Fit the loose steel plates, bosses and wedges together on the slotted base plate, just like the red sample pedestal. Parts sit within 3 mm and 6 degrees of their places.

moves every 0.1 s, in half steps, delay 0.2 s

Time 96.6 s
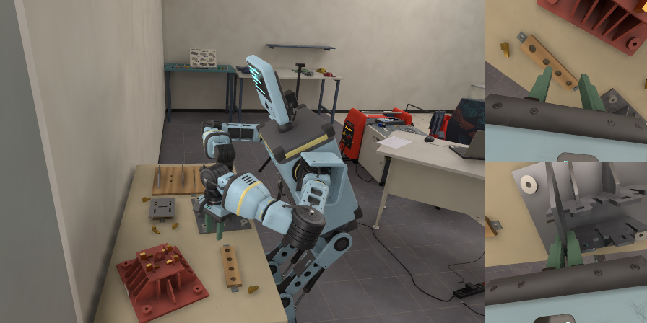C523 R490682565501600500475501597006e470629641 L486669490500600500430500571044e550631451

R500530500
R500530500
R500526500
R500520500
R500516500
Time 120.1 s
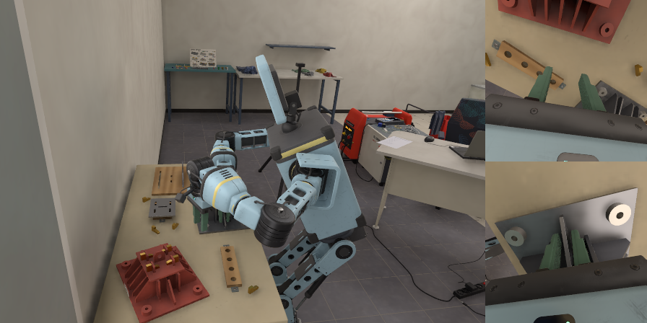C523 R492700556500600499403500474019e487640634 L473669502500600500444500583044e529631452

R501418508
R503414519
R504426545
R503446572500502500507
R504470590
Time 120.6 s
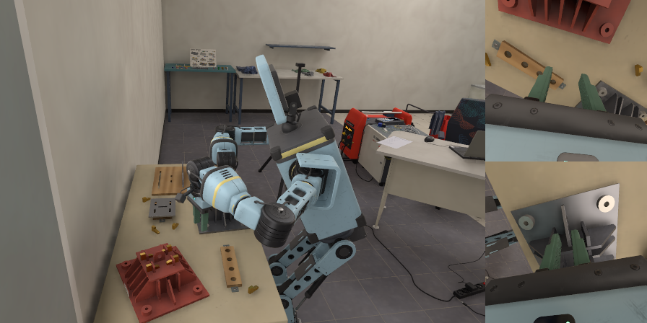C523 R492684558500600499403500475019e486632636 L473669502500600500444500583044e529631452

R506486601502504498500
R505496605502504498500
R505502605
R505508605500502498500
R505510605500504500500e526506604
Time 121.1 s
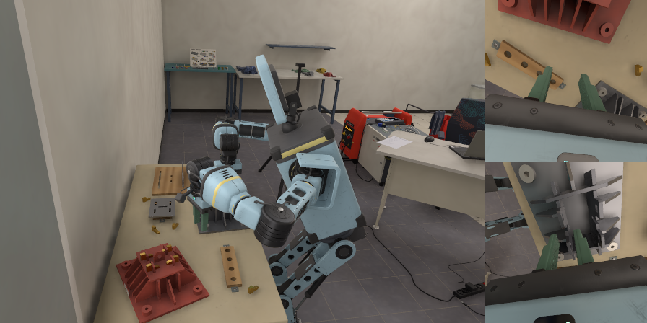C523 R493676583500600499403500477026e485628660 L473669502500600500444500583044e529631452

R505514605502504500500e532508601
R506516603502504498500e540510603
R504520602
R504520602500502500500
R506520601500504500500
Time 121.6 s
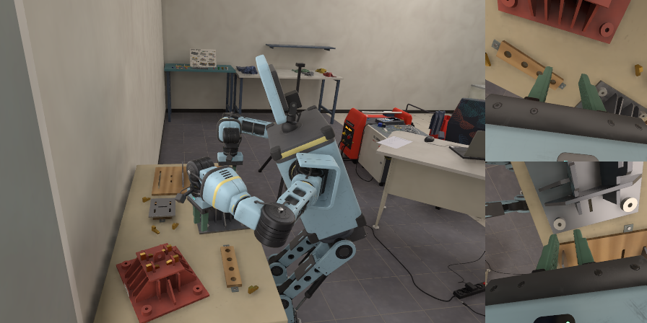C523 R495678611500600499402500480026e493631689 L473669502500600500444500583044e529631452

R505518596
R503516582502502500500
R503512562
R500506533
hold
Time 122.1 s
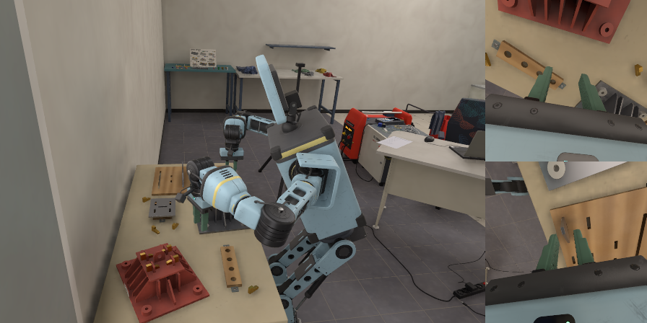C523 R496684639500600499402500483026e514636716 L473668503500600500444500583044e529631452

hold
hold
R500520500502502500500e498502500
R500540498e498512500
R500550498e499522496
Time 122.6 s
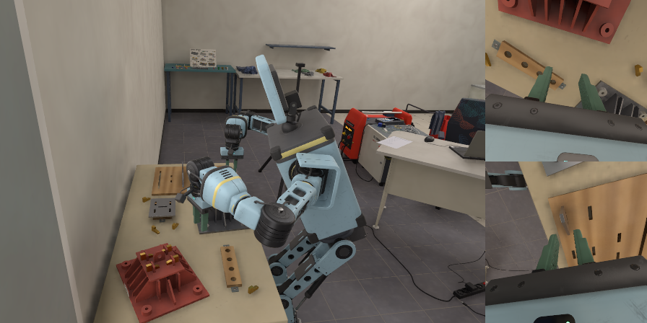C523 R496684642500600500402500483026e515636717 L473669502500600500444500583044e529631452

R500552500e501524496
R500544500
R500530500
R500516500
hold
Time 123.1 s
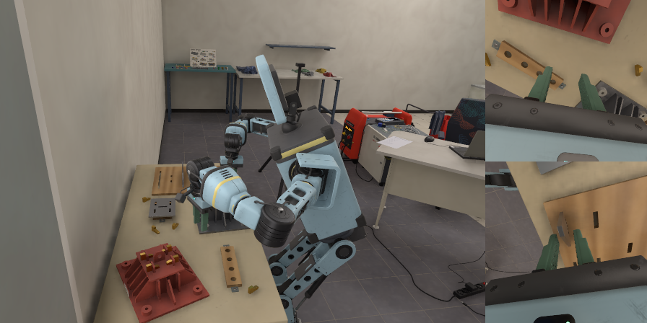C523 R496697641500600501401500483026e514641716 L473669502500600500444500583044e529631452

hold
R500498500500500498474
hold
R500500500
hold
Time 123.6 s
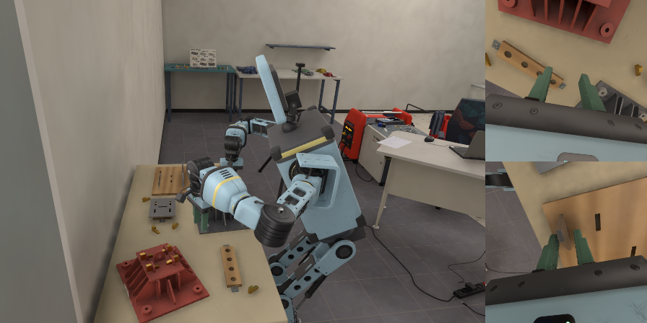C523 R496699641500600501401500483025e515642716 L473669502500600500444500583044e529631452

hold
hold
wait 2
R500480500
R498460498
R492454486
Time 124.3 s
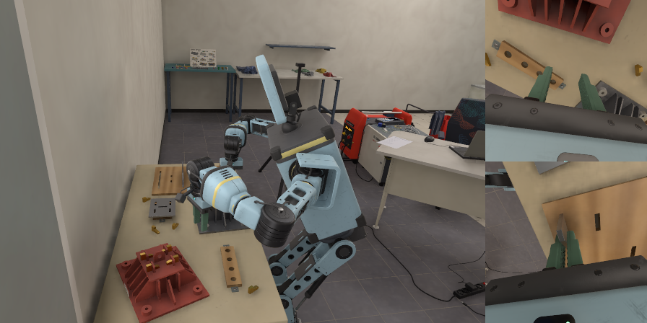C523 R496698642501600501401501483006e515642716 L473669502500600500444500583044e529631452

R487458471500498500500
R477462449500496500500
R470464431500496500500
R464464418500494500500e436476425
R461464414500492502500
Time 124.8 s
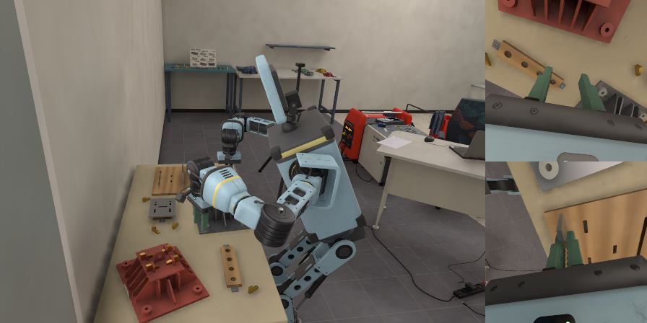C523 R492687633501600501402501482006e508637710 L473668503500600500444500583044e529631452

R461468414498494502500
R462474416498494500500
R468492429
R477516447500496502500
R487548471
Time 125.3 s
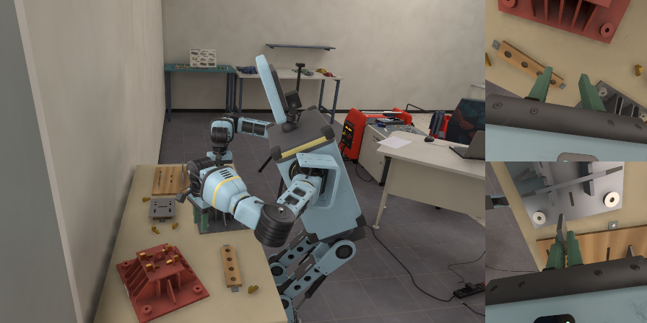C523 R482679610501600500403501476006e493632688 L473669502500600500444500583044e529631452

R494568489
R496568497
R498556500
R500532502e502510502
hold
